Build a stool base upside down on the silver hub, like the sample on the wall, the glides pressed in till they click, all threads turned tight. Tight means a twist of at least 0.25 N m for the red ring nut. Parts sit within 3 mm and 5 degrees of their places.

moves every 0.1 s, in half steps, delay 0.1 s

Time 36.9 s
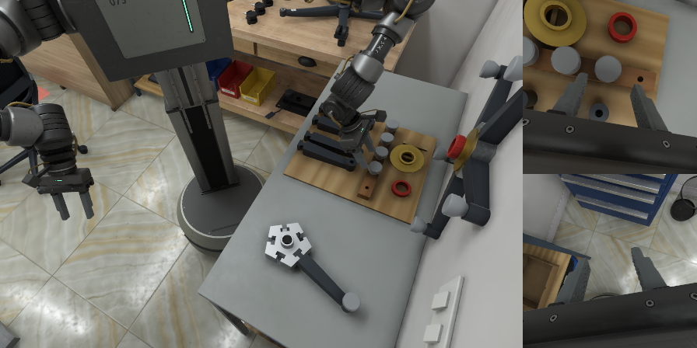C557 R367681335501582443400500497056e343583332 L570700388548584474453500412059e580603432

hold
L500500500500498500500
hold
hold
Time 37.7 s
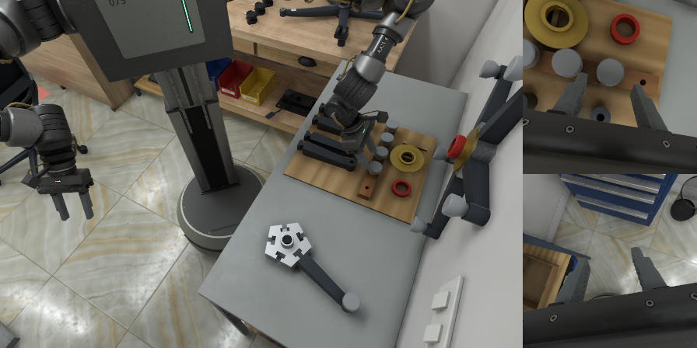C557 R367681335502582443400500497056e343583332 L572703386548584475453500412059e580605434

L529544486
L515534493
L503518497
hold
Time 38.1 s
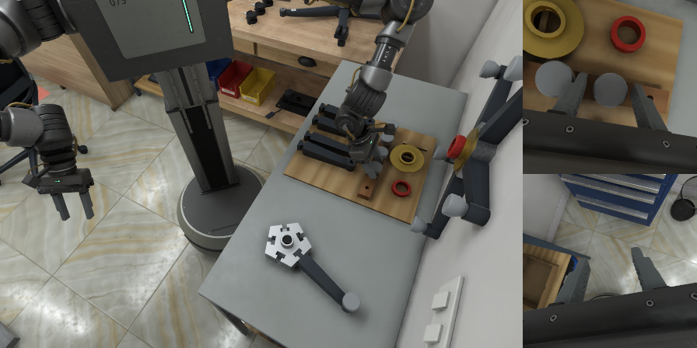C557 R367681335501582443400500497056e343583332 L578711384548584475453500412059e580608434

hold
L499498503500500500470
hold
hold
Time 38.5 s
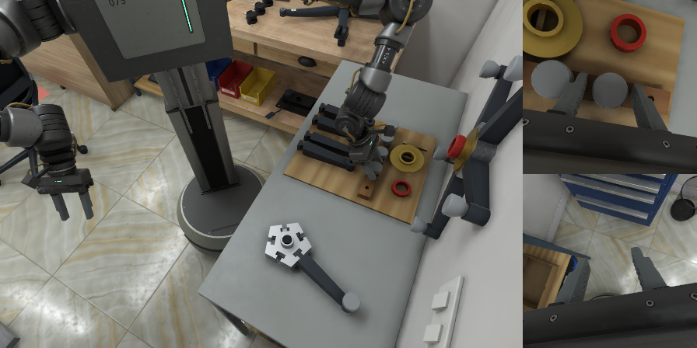C557 R367681335502582443400500497056e343583332 L577711384548584475453500412054e579608434

L500500500
L500496500
L500470500
L498444501
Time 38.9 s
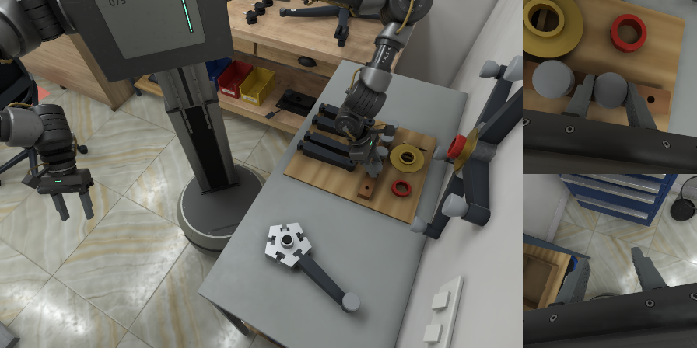C557 R367681335501582443400500497056e343583332 L578710384548584475453500412041e580607435

L487442506
L475458514e499480492
L462478519
L454492521
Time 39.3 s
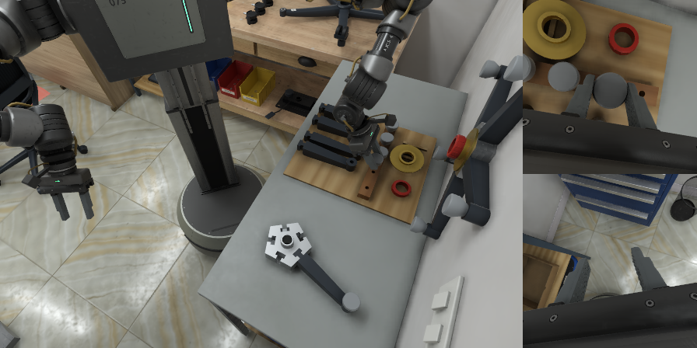C557 R367681335501582443400500497056e343583332 L574700386548584474453499412041e580603434

L446504528
L444506528
L457510522
L473512513
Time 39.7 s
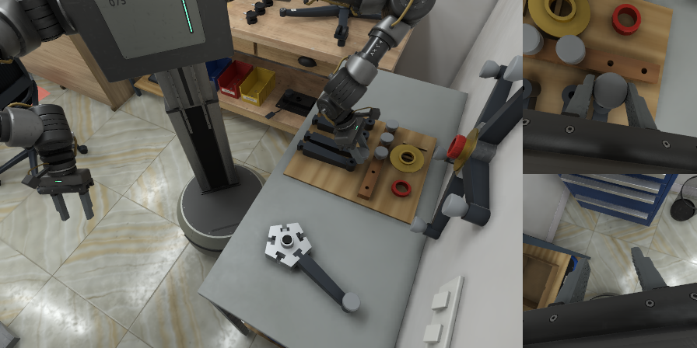C557 R367681335501582443400500497056e343583332 L563701391548584474453500412041e577606426

L489508506
L497504503
hold
hold
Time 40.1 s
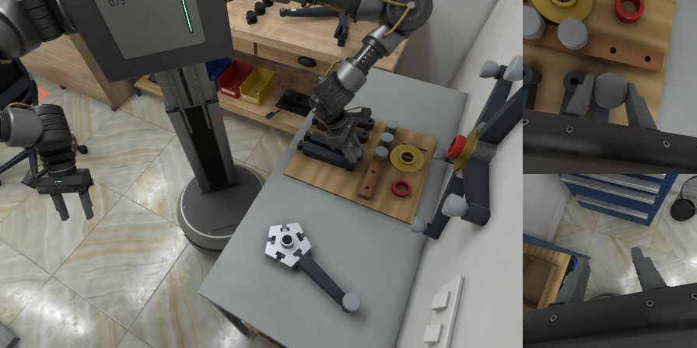C557 R367681335502582443400500497056e343583332 L561702392548584475453500411041e576607424

hold
L500502500
L500508500
L500512500
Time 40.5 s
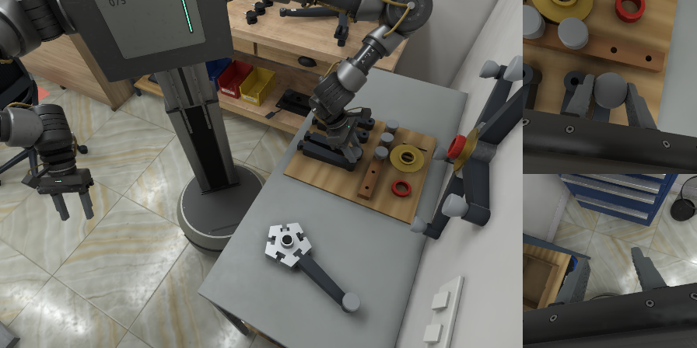C557 R367681335502582443400500497056e343583332 L561702393548584475453500412041e576607424

L499516498
L500524500
L498530501
L499528503501502502500
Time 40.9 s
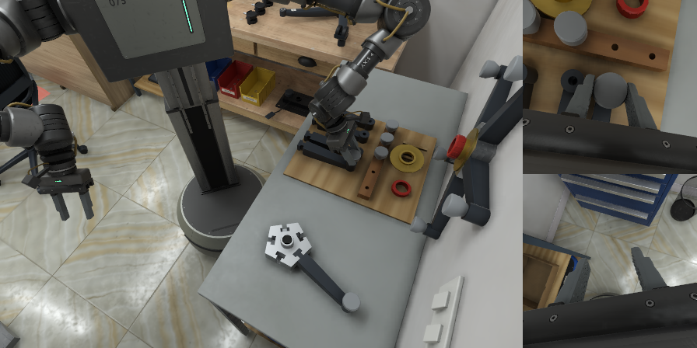C557 R367681335502582443400500497056e343583332 L561708392548584475454500411041e576611425

L501522502501502504500
L501522502502500506500
L501528502
hold
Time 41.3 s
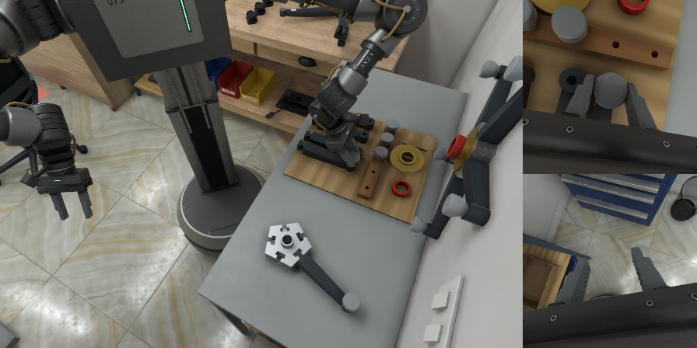C557 R366681336502582443400500497056e343583332 L561708392548584474453500412041e577611426

hold
L501514502503500503500
L500502500503500501500e496496487
L497500499
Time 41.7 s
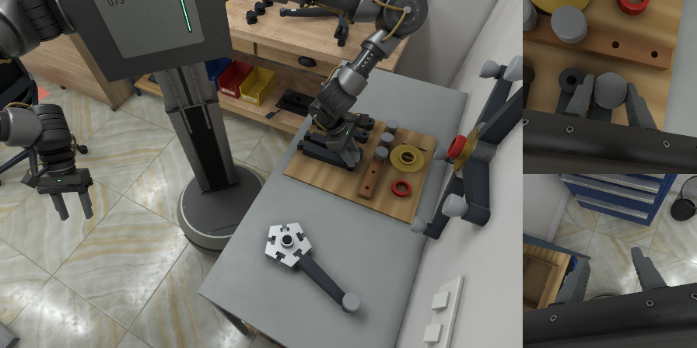C557 R366682335502582443400500497056e343583332 L561708392548584474453500412041e577611426

L497500497500500500500
L493500492
L492500488
L494500487
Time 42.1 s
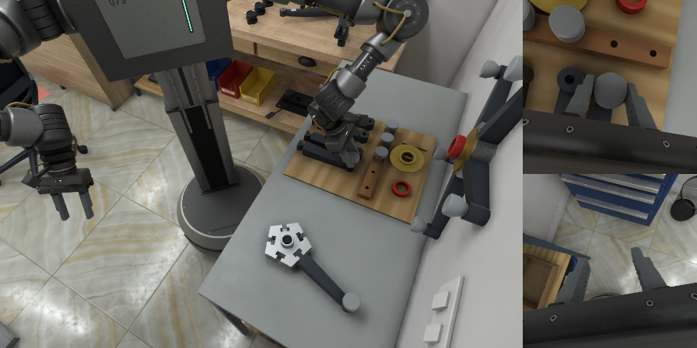C557 R367681335502582443400500497056e343583332 L560708391548584474453500412041e575611423

L494498489
hold
hold
hold
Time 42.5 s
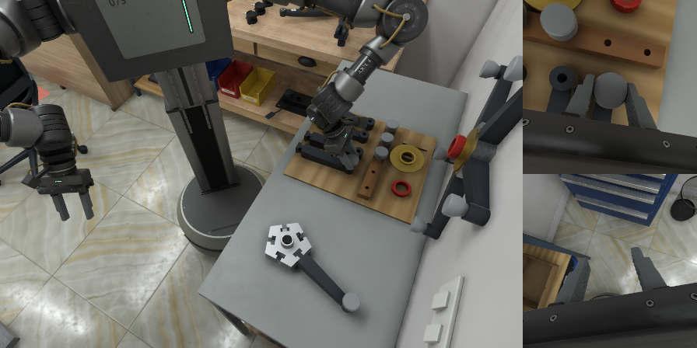C557 R367681335501582443400500497056e343583332 L560708390548584474453500412041e574611421

L501500502501500502518
L500500500
hold
hold
